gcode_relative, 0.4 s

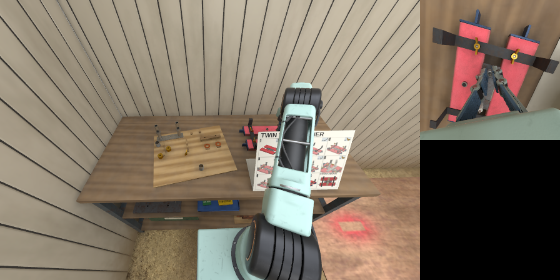R 641 -322 52, 5 -9 -99, -88 -48 0, 12. Base. Head -2 48. Camera -2 132 728, 66 -2 -75, -3 -100 0

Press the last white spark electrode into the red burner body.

G91 G1 X-0.1 Y0.2 Z-15.3 A0.0 B0.0 C0.0 S0.0
